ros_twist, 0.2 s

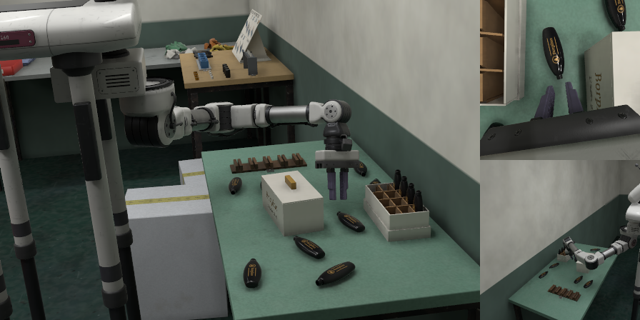R 713 22 56, -8 -34 -94, -96 -24 17, 22. Base. Camera 305 -1492 708, 9 94 -33, 99 -12 -6

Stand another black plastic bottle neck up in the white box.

twist: {linear: {x: -0.009, y: -0.043, z: -0.109}, angular: {x: 0.00, y: 0.00, z: 0.05}}
gripper: {position: 0.022}
cmd_vel: {linear: {x: 0.000, y: 0.000}, angular: {z: 0.00}}
